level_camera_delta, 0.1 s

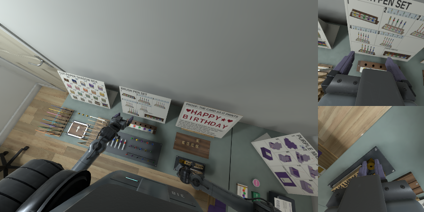R 170 977 -208, 0 100 0, -71 0 70, 23. L -250 777 173, 18 74 65, 96 0 -26, 94. Base. Camera 1006, 0 95 31, 100 0 0

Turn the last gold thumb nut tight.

R500500500500557500490 L500500500
